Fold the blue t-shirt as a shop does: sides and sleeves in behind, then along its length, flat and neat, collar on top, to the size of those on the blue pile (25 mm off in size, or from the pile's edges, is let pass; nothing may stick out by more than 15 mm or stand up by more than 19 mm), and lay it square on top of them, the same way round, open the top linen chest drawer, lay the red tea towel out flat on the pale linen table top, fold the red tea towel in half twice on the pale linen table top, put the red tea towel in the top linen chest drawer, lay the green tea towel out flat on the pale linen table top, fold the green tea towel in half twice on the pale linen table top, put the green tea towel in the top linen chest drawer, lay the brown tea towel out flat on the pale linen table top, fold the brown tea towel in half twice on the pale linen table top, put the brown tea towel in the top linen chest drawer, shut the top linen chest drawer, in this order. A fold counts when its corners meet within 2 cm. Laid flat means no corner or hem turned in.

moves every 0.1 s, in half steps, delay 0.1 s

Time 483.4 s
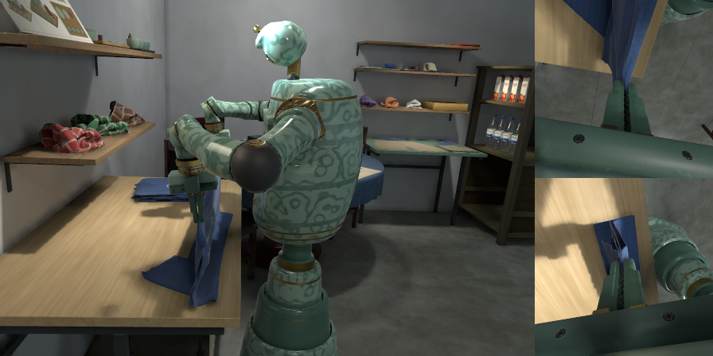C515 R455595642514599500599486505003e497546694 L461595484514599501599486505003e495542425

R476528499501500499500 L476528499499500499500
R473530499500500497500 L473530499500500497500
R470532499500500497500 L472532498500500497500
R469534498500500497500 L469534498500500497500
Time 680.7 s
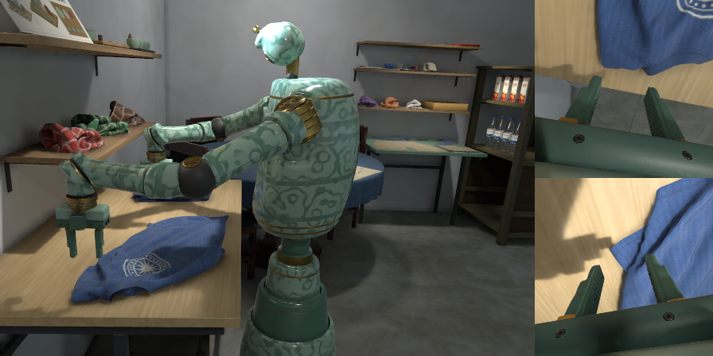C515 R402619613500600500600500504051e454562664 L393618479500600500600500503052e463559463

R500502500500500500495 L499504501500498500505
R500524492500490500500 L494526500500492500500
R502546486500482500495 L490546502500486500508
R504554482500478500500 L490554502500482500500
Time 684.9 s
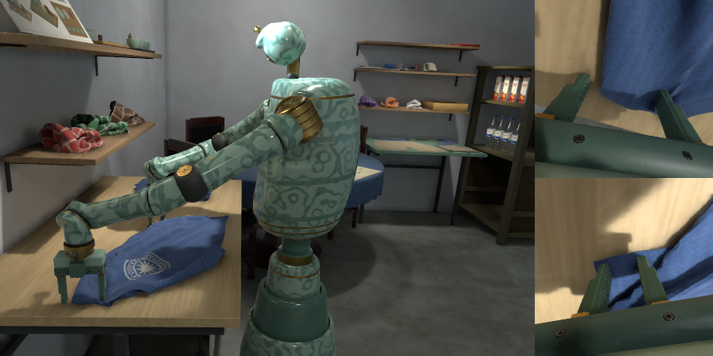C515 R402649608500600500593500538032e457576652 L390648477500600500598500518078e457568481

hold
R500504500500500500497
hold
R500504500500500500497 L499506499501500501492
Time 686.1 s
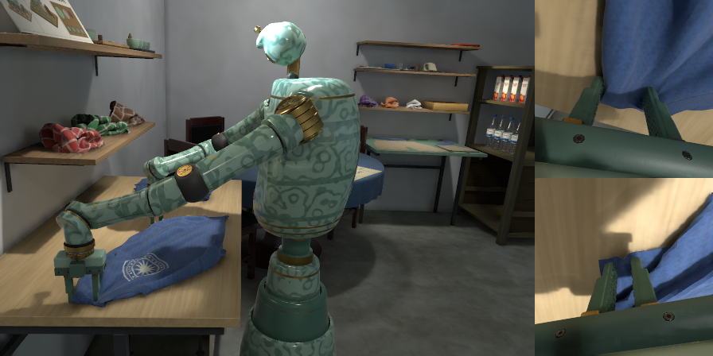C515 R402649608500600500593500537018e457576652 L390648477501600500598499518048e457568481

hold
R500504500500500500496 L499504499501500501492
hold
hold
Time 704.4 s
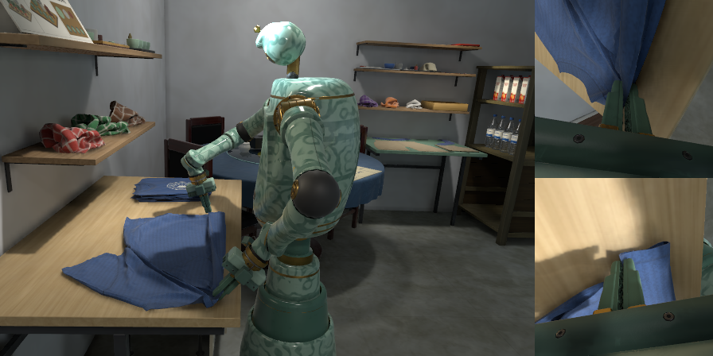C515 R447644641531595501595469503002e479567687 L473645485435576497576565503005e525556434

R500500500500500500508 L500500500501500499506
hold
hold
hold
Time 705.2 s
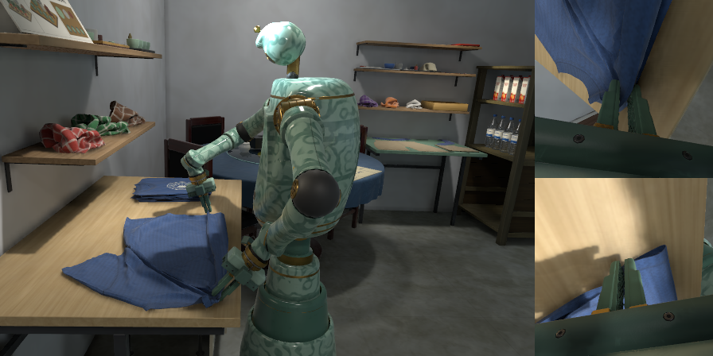C515 R447644641531595501595469503004e479567687 L473645485436577498576564503011e525556434

hold
hold
hold
R501498499500500500510 L501500499500500500511
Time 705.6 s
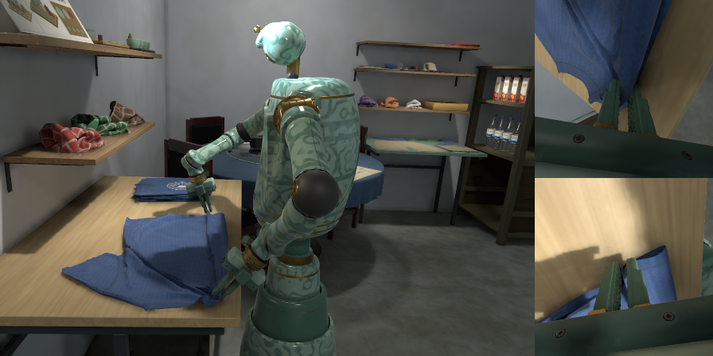C515 R447644641531595501595469503009e479567687 L473645485436577498576564503011e525556434

hold
R500500500
hold
R500498500 L503500500
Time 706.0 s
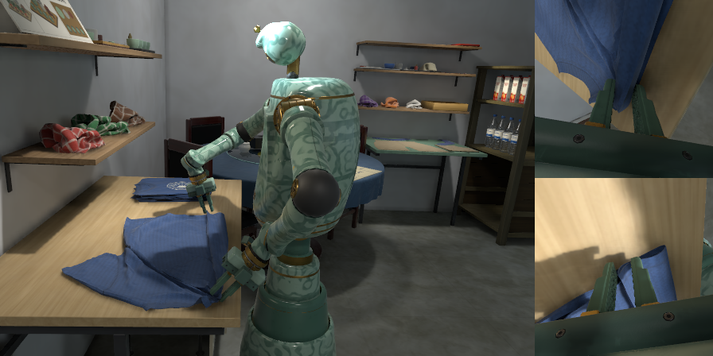C515 R447644641531595501595469503019e479567687 L473645485435576498576565503021e525556434

R500490500 L508494497
R497482500 L515488493
R496474499 L521482490500500500503
R496466499 L522478485
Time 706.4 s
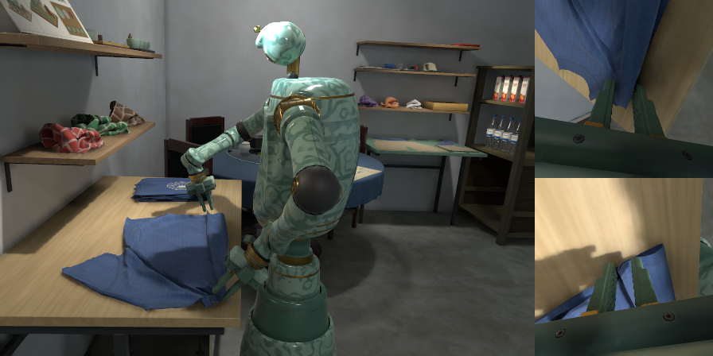C515 R447641641531595501595469503019e479565688 L476643484436577498577564503025e525553433

R494462500 L521474481500500500497
R492460500500500503503 L518474478498502496500
R489458500500500506500 L511478474500500489500
R484456499500500508503 L502482466501500479505
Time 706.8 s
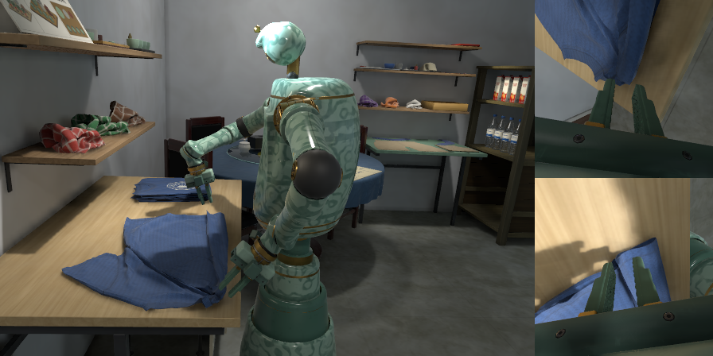C515 R445632641529596501596471503022e478561690 L480638479439579498579561503022e523543431

R479454499500500511500 L493484461501500470500
R473452499500500514503 L486486457500500465506
R470452499499500516500 L482484461502500463500
R466450498499500516503 L475478465502500463500
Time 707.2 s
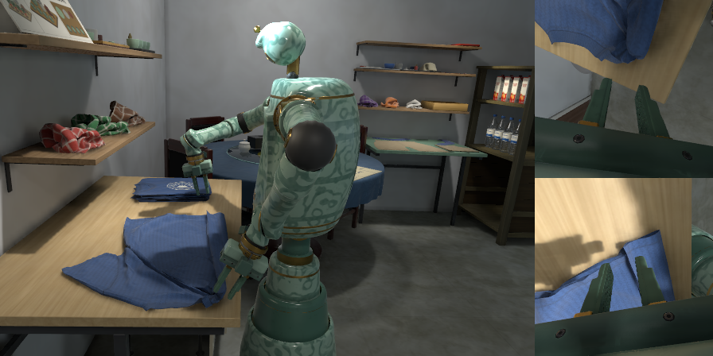C515 R439622640519598501598481503028e478556692 L477635471459591498591541503029e519529430

R465448497499500516500 L468472475502500466500
R463448498499500516503 L460464487501498470503
R463450498499500516500 L452456498501498473500
R466454498500500514500 L446448504502500474500
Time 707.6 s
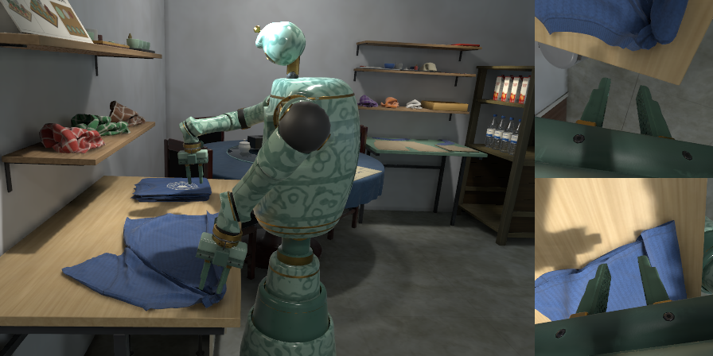C515 R432612640507600500600493503034e477552693 L469627467480598498598520504032e516524430

R469458498500500514500 L441442507502500477500
R472460495500500511500 L438438510504500479504
R474464495 L444438513504500479500e493616507
R476466496499500501503 L448440514502500483500
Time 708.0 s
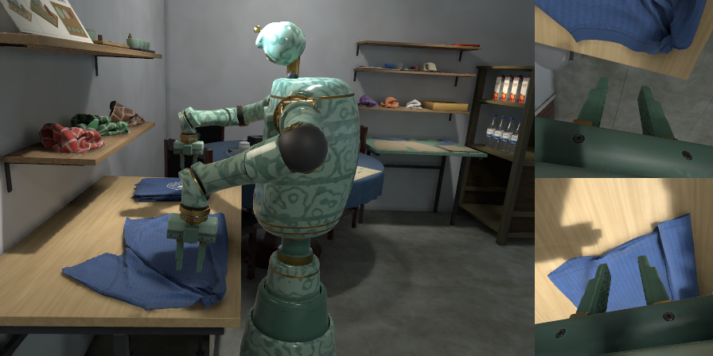C515 R425603639500600500600500503034e474550692 L456615468496600500600504504036e516539430

R477470498 L450442521
R479472496 L455446527
R483474495 L463450534499500499500
R486478495 L466450539
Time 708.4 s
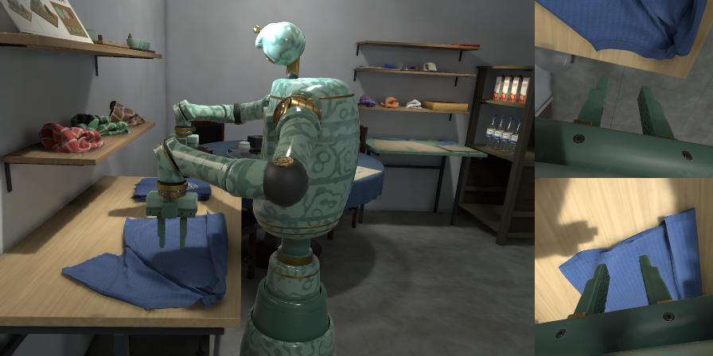C515 R421597638500600500600500503037e471548690 L446603474500600500600500504036e507553434

L467450543
R497496500 L473458540
L486478523
hold
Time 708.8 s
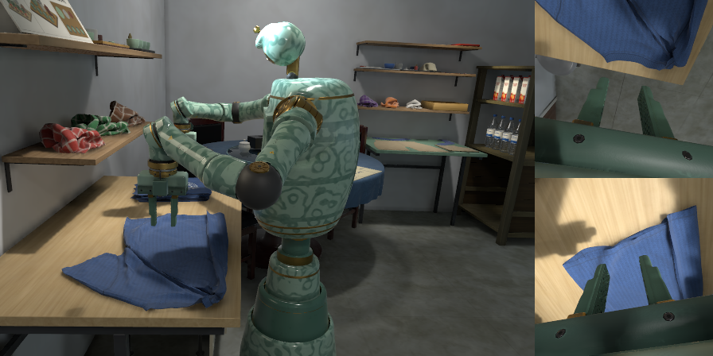C515 R419596638500600500600500503037e470547690 L440595481500600500600500504036e496555438

L503500500
hold
R510510501 L510510501
R533532501500498500500 L531534502
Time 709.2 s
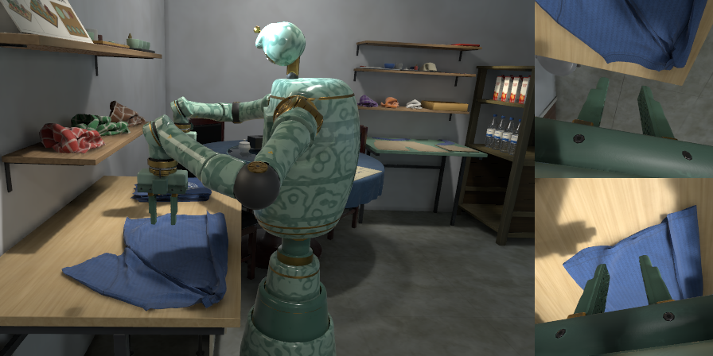C515 R420597638500600500600500503037e470547690 L441595481500600500600500504036e497555437

R554550499 L548554502500498500500
R564556500500498500500 L557560501
R562556498500498500503 L555560503500498500503e551502490
R559556498500496500500 L552558503500498500500e546500492
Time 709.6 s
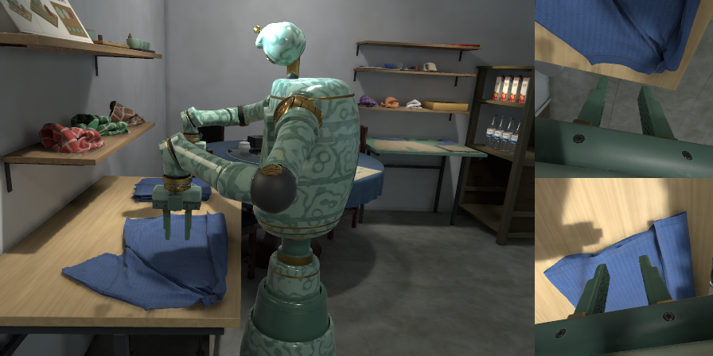C515 R432608638500600500600500505040e478551694 L452608482500600500600500505040e507555435

R558554500 L551558502500496500500
R557552499 L551554502
R557550499500498500500 L550552503500498500500
R557550499500496500500 L548550504500498500500
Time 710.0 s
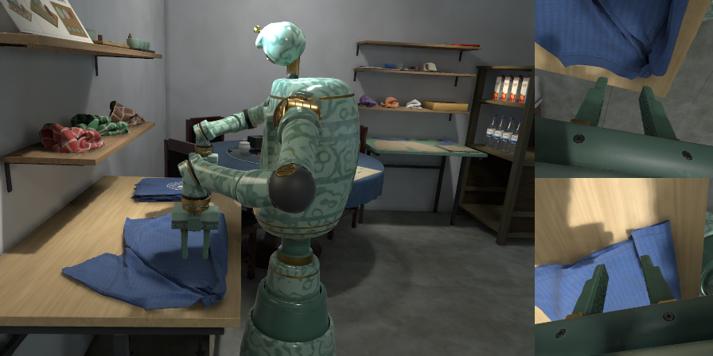C515 R444619637499600500600501507040e485554697 L463620482500600500600500507039e515554433

R554548499 L548548504500496500500
R552546497499498499500 L547548506
R552546497499496499500 L547546509500496500500
R552546497 L546544510
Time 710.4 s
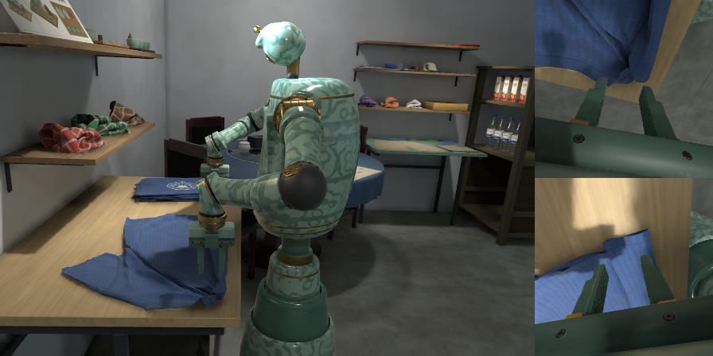C515 R455630637500600500600500509040e490557698 L472630484500600500600500509039e519553433

R544536497500498500500 L537536508500498500500
R524518498 L520520505
hold
L500500500
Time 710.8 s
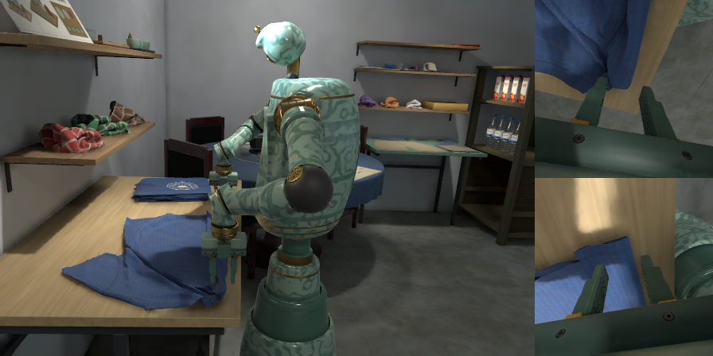C515 R461635637500600500599500510040e493558698 L477635485500600500599500510039e521554433

hold
R500506500500500500496 L500506500500500500497
R501524501500498500500 L499524504500502500500
R503540500500498500496 L499540507500504500496
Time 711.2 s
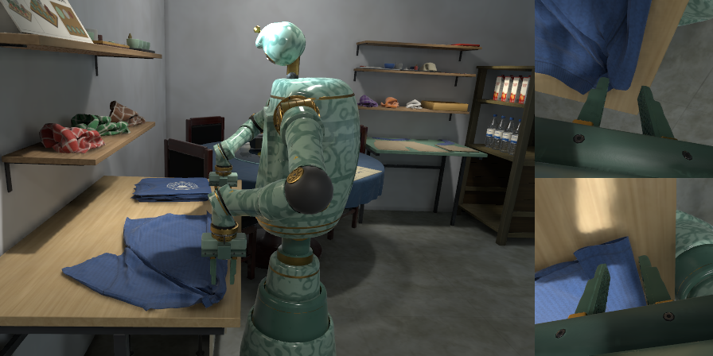C515 R461637637500600500599500511036e493559698 L477637485500600500600500510036e522556434

R504546498500498500500 L500546508500504500500
R506540500500498500500 L500540508500504500500
R503522500 L499520504
hold
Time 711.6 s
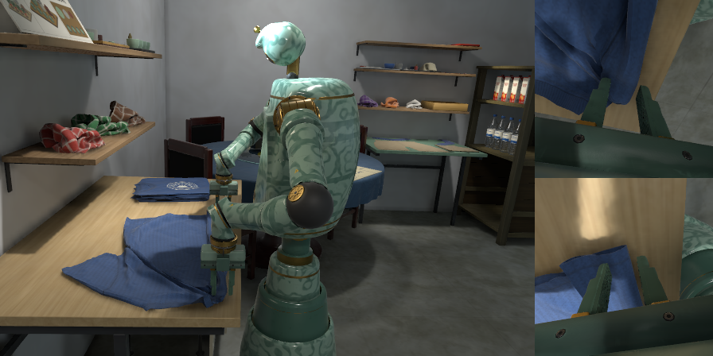C515 R462645637500600500599500512032e493563696 L477645487500600500600500507032e523564437

hold
hold
R501510501 L501512501
R501520501 L501522501
R500520500 L500520500
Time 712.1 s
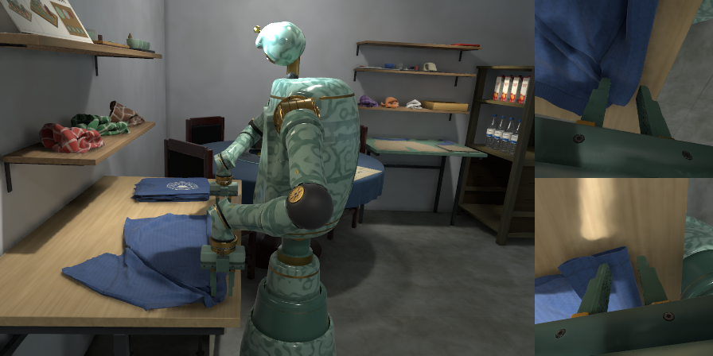C515 R462646637500600500599500512032e493564696 L477646487500600500600500507032e523565438

R499512499 L501514499
L501512499
hold
hold
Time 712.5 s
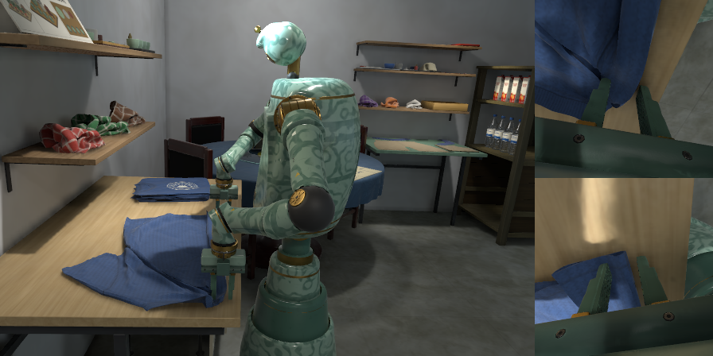C515 R462648637500600500599500512032e493565696 L477647487499600500600501507032e524566438

L501508499
L501504499
hold
hold
R500504500500500500496 L500506500499500499495
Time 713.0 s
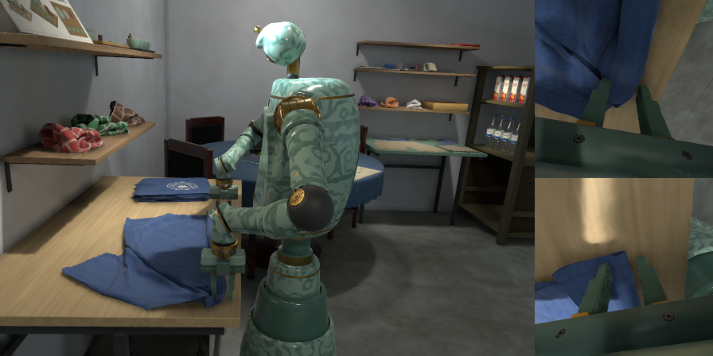C515 R462648637500600500599500512032e493565696 L477647487499600500600501507032e524565438

hold
hold
R501504499499500499495 L503504500501500499496
hold
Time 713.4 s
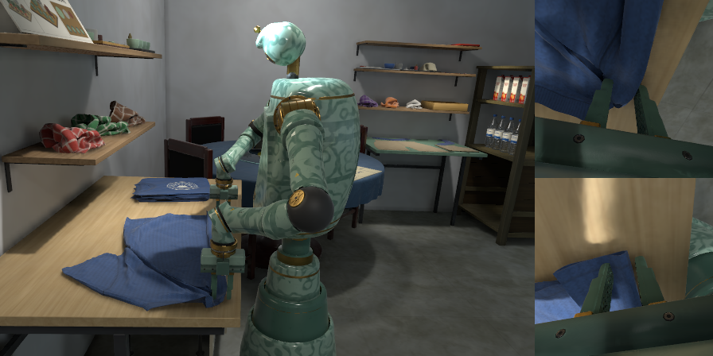C515 R462648637499600500599501512023e493564696 L477647487499600500600501507023e523566438

hold
R503504500501500499496 L503506500500500497495
hold
R503504500499500499497
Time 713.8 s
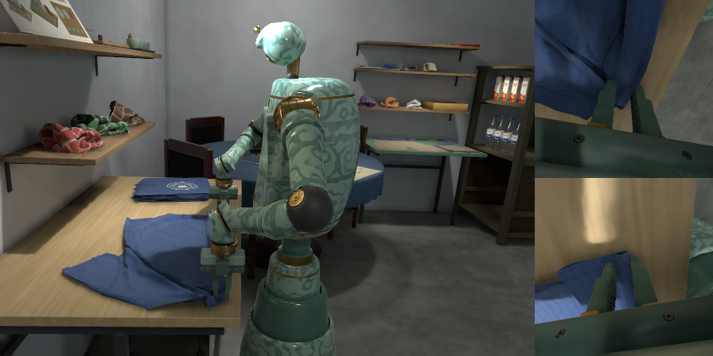C515 R462648637499600500599501512019e493565696 L477647487499600499600501507019e523566438

R503504500499500499500 L503504500501500499500
R503504500501500499497 L503506500501500499495
R503504500501500499500
hold
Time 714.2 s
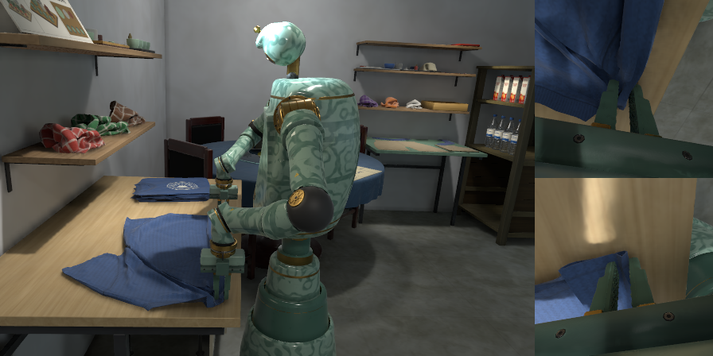C515 R462648637499600500599501512014e493565696 L477647487499600500600501507014e523566438

hold
R503504500499500499496 L503504500501500499495
hold
R503504500500500497497
L503504500499500499500
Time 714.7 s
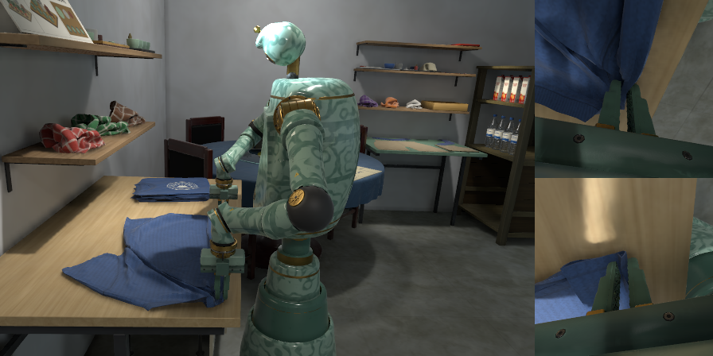C515 R462648637499600500599501512008e493564696 L477647487499600500600501507009e523566438

hold
R501504499500500500500
hold
hold
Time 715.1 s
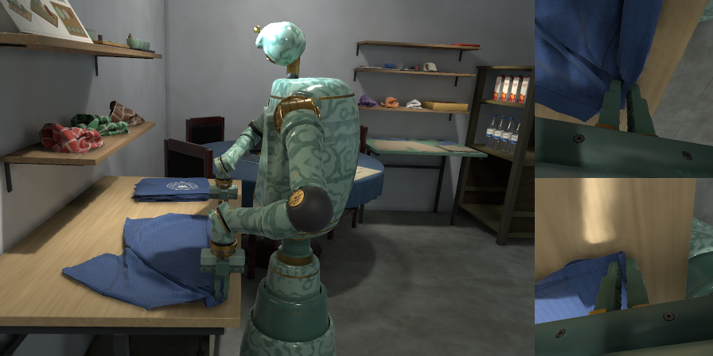C515 R462648637499600500599501513008e493565696 L477647487500600500600500507009e523566438

R500500500500500500505 L500500500500500500500
hold
R500500500500500500496
hold
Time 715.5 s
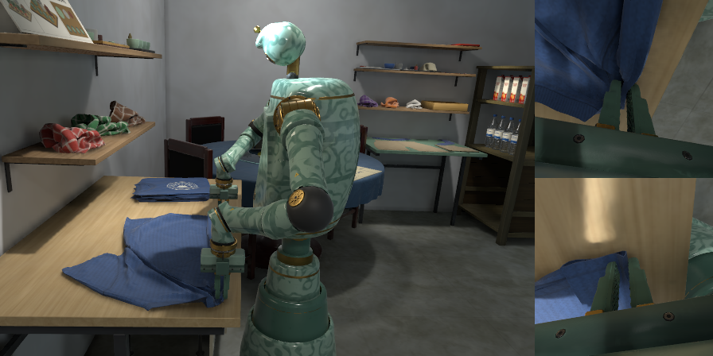C515 R462648637499600500599501513013e493564696 L477647487499600500600501507009e523566438

hold
hold
R500502500500500500491 L500502500500500500491
R501504499499500499500
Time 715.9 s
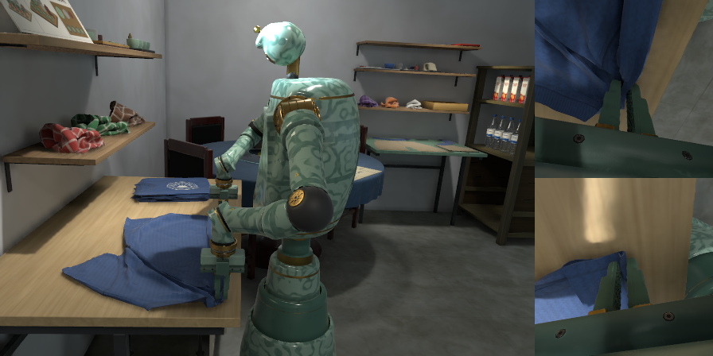C515 R462648637499600500599501513002e493564696 L477647487499600500600501507003e523566438

L501504499501500499500
R501504499
hold
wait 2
R497478500500510497500 L494478497499504499500
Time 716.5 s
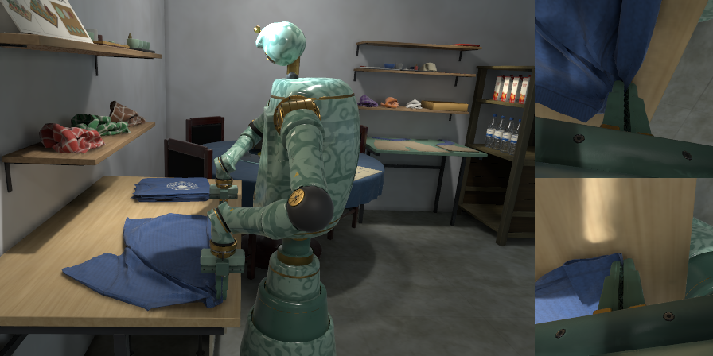C515 R462648637499600500599501513002e493564696 L477647487500600500600500507003e523566438

R492454500500518497500 L486454498500508500500
R482444502500514500500 L473442496500506506500
R475444503500506503500 L466442495500502511500
R462444502 L455442496499500513500
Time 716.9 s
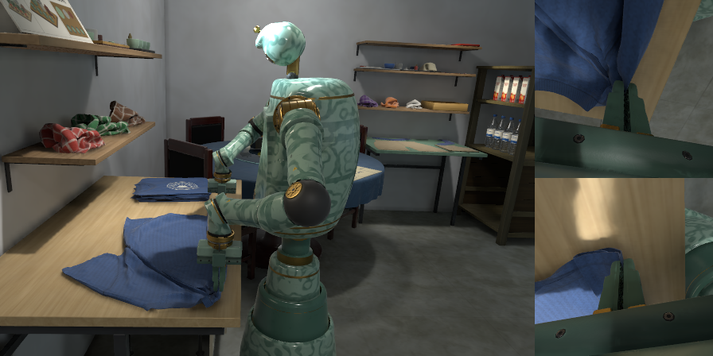C515 R459639637500600499600500504002e492560697 L473638486497600500600503503003e520559435

R456446503500500503500 L446444496499500513500
R449446501502500504500 L440444496500500514500
R445446503502500504500 L438444496500500514500
R445444503500500503500 L438444496500500514500
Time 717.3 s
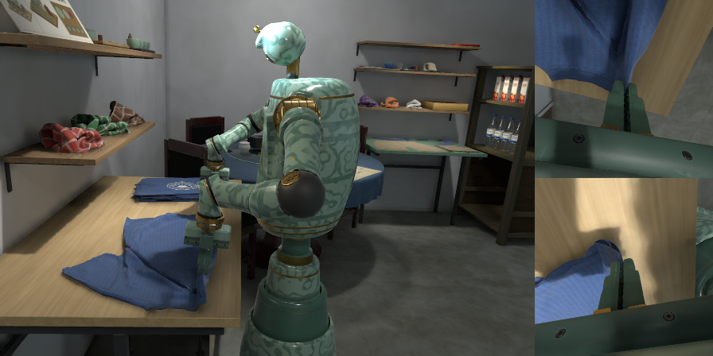C515 R449627637497600500600503503002e488556697 L461626485487599500599513503003e517556434

R446444501499500504500 L438444496499500516500
R446444499500500511500 L438444496499500518500
R445442500500500517500 L438442496499500524500
R445438500499500521500 L438440496501500525500
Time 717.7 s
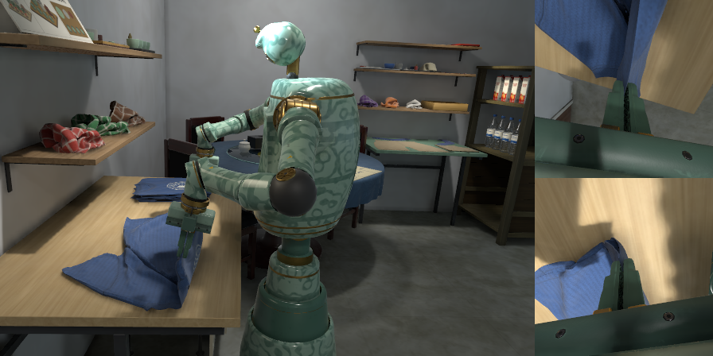C515 R437615637491600500600509504002e484553696 L448614484475597499597525503003e513556434

R445438500499500521500 L439440497499500524500e487508505
R442438500501500523500 L436440497499500524500
R442438500501500523500 L436440497499500524500
R442438500498502523500 L438438496499500524500
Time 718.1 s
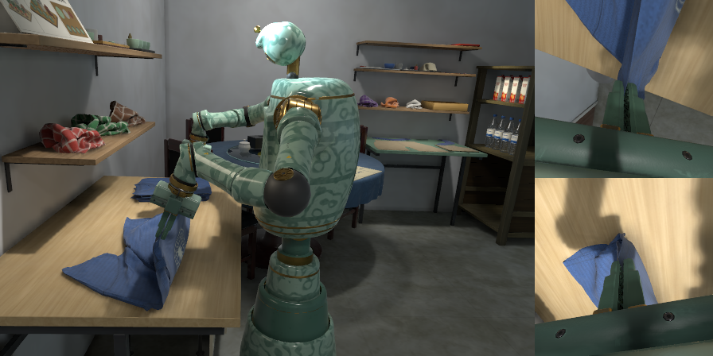C515 R425602637476597499597524504002e481550696 L434602483459591499591541503003e509557435

R442436500498502523500 L438436496499498524500
R443434499501500523500 L439438497499498527500
R443434499501500523500 L438438499499500527500
R446436499499500521500 L439438497499500524500
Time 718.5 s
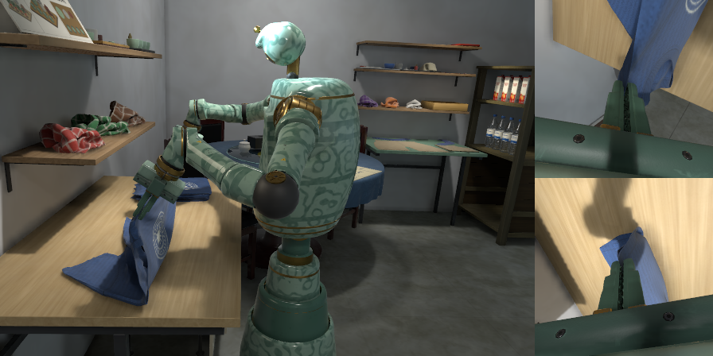C515 R413589637461592499592539503002e477548695 L421589482444583498582556503003e504560437

R448436500499500521500 L439436497499500524500
R448436500499500521500 L442436497499500521500e464518518
R449438498499500521500 L443436499499500518500
R450436497499500521500 L443436499499500516500
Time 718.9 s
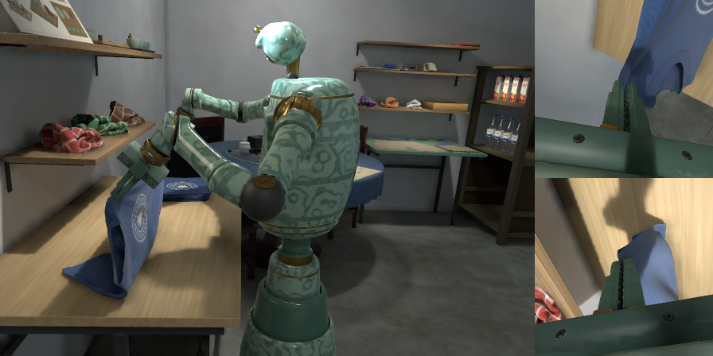C515 R401575637448585498585552503002e473546692 L408576482432573498573568503003e496563441

R450436500501500523500 L445436497499500516500
R453438500499500521500 L448438497499500516500
R455436498499500521500 L446438499500500517500
R455438498499500521500 L446438499499500516500
